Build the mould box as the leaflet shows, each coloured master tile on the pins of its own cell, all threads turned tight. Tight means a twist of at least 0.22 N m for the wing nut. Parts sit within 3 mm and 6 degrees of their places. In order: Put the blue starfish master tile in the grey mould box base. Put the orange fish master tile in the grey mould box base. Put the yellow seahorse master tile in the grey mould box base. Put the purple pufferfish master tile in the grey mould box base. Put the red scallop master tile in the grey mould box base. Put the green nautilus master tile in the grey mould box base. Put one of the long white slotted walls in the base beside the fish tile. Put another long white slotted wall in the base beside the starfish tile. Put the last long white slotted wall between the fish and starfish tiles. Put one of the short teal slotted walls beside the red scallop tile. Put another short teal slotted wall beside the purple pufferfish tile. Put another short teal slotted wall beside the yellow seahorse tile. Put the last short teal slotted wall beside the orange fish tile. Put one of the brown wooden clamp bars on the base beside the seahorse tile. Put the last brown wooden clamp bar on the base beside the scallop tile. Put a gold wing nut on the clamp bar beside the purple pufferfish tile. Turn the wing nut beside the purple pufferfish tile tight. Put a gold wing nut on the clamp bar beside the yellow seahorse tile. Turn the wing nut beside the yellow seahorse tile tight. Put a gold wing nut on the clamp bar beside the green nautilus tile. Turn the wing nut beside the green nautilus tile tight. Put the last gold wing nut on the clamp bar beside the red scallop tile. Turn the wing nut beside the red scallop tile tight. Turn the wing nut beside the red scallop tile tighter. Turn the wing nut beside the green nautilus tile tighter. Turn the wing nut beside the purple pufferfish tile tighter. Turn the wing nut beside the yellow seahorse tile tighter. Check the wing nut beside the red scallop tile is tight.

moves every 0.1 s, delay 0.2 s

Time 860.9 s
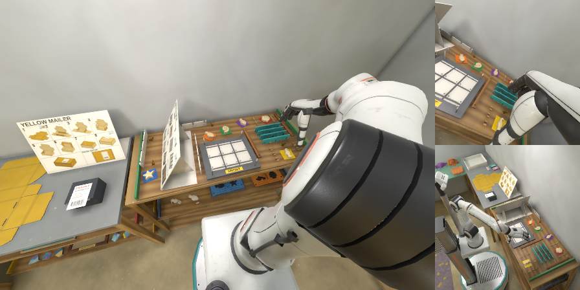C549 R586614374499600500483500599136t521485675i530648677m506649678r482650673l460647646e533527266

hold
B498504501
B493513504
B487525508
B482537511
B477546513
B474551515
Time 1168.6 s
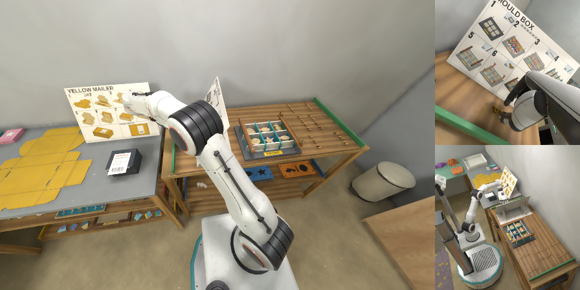C550 R458643390511599501599489512006t521546677i522586678m509562606r486557594l470556585e491553313

R501511499
R501508499
R501504500
hold
hold
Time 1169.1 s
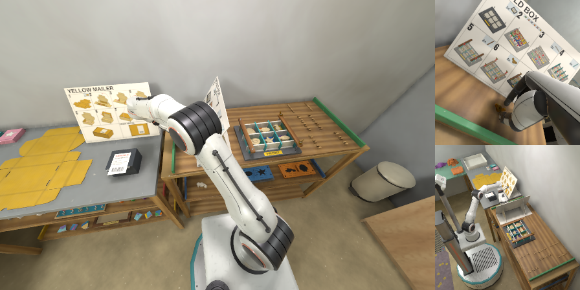C550 R459650390511599501599489510006t521546677i522586678m509562606r486557594l470556585e490554314

hold
Rt500505500i500496500
hold
Rt500505500i500495500
Rt500504500i501495500
Rt500504500i501495500
Rt500504500i501495500
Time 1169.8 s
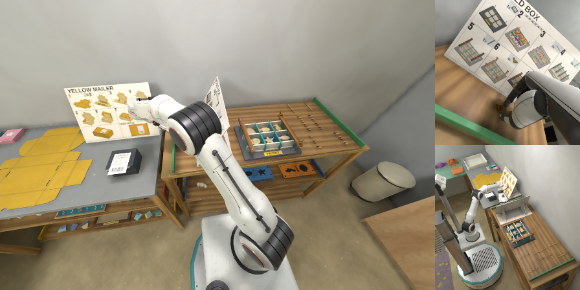C550 R459650390511599501599489510000t521551677i522582678m509562605r486557594l470556585e490554314

Rt500505500i500495500
Rt500500499i500499500
R501499499t501506497i501493497m500500498r500500498l500500499
Rt501514495i502487494m500499495r500500496l501500496
Rt502519494i503483493r500500496
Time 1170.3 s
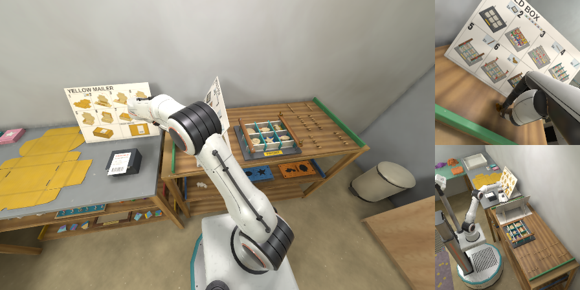C550 R459650390511599501599489510000t521555677i523577679m509562605r486557594l470556585e490554314

Rm500500495r500500496l501501496
Rm500500495r500500496l501501496
Rm500500496r499500496
Rt502516494m500500496r499501496l500501497
Rm500500496r500501496l500501497
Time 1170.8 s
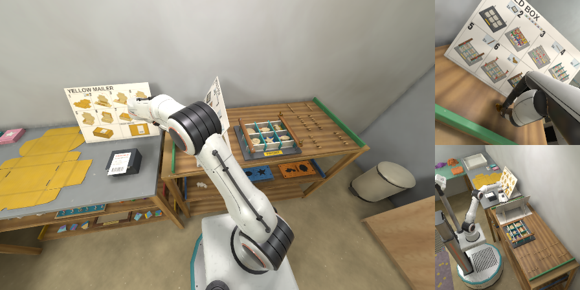C550 R459650390511599501599489510000t521557676i523576678m509561598r486557588l470556579e490554314

Rm500500496r500501496l500501497
R501495499m500501496r500501497l500501497
R501487499
R502476499m500502498r499502498l500501498
R503467499
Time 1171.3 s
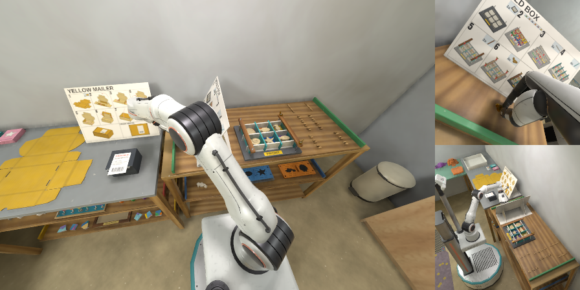C550 R459650390511599501599489510000t521557676i523576678m509562592r486558582l469558574e491554314

R507460498
R515453497m500500499r500502499
R524449496
R529449495
R531450494
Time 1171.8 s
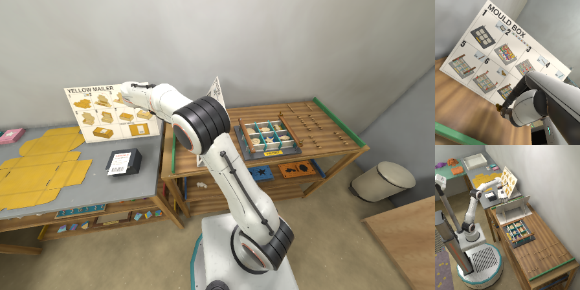C550 R462631389510599501599490510000t521557676i523576678m509564590r486560580l469559572e496548310

R532450494
R532450494
R532450494
R534449494
R535451493
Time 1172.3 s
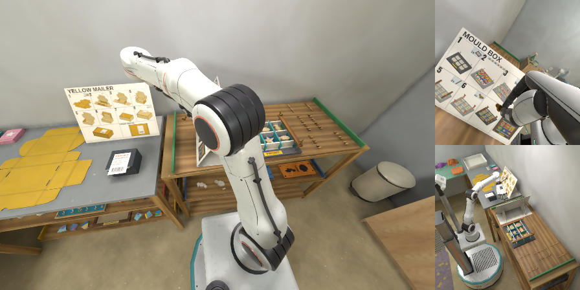C550 R478603387509600501599490510000t521557676i523576678m509564589r486561579l469559572e509537301

R539457491
R545465488
R551477483
R555489480
R556500479500504498500
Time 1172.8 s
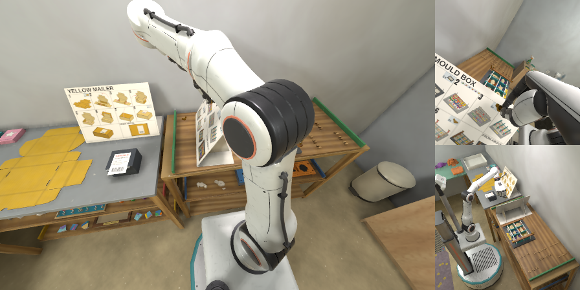C550 R498578383509600501599491510000t521557676i523576678m509564589r486561579l469559572e521530291

R556510479500510498500
R549520482499518499500
R538531486499527499500
R528538490499532498500
R522540492499534498500
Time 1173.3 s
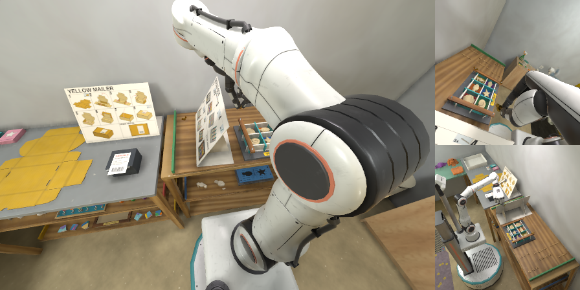C549 R527580372509600500600491496000t521557676i523576678m509564589r486561579l469559572e533527276

R520539493499534499500
R520539493498534499500
R518537493498532500500
R514531495499529500500
R510523496500525500500
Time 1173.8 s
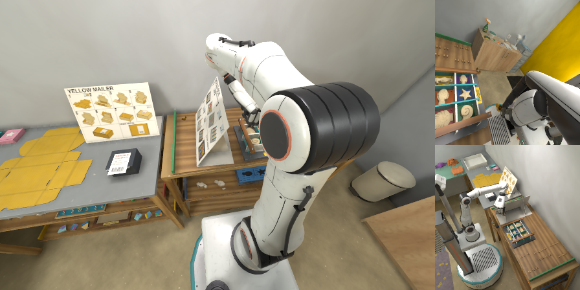C550 R540601367508599494577490437000t521557676i523576678m509564589r486561579l469559572e532529289

R505516497500521500500
R502511498500519500500
R500509499500516501500
R500508499500514501500
R500507499500514500500
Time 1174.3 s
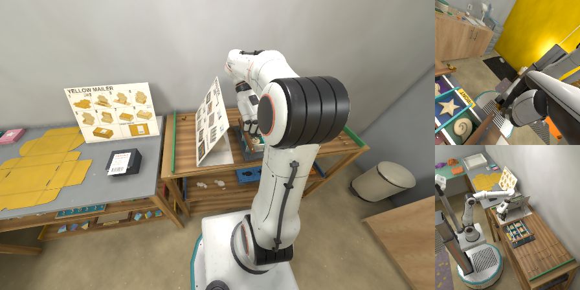C550 R544613365505599490541489409000t521557676i523576678m509564589r486561579l469559572e533532299

R499506499500514500500
R499507499500515501500
R500508499501515501500
R500508499501514501500
R500507499500514500500
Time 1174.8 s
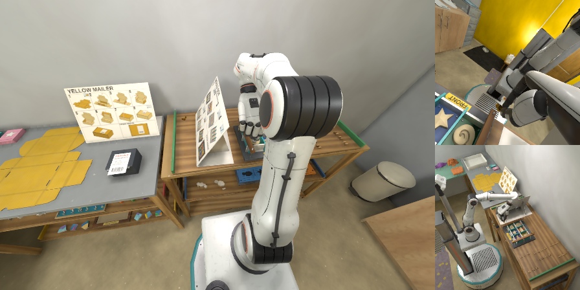C550 R543617365502599489514489402000t521557676i523576678m509564589r486561579l469559572e536533304

R500507499500514500500
R499507499501515501500
R499507498501515501500
R500506498500514501500
R500506499500514501500
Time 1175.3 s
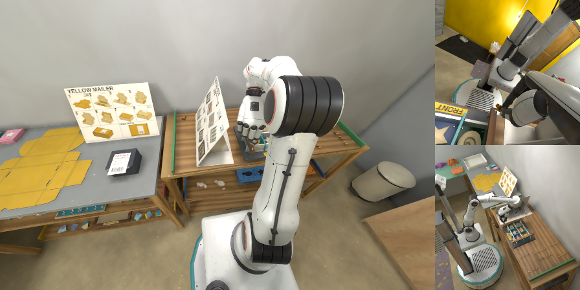C550 R542622365499599489485489402000t521557676i523576678m509564589r486561579l469559572e538534306

R500506499501513500500
R500506499501511500500
R500503499501507501500
R500500499501503501500
hold
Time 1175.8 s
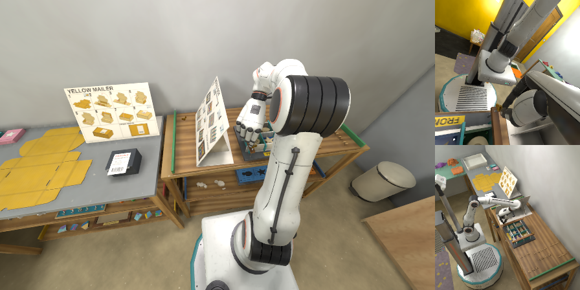C550 R542626365497599489461489409000t521557676i523576678m509564589r486561579l469559572e541535307

R500499499
hold
hold
R501501498
R502502498
R502502498
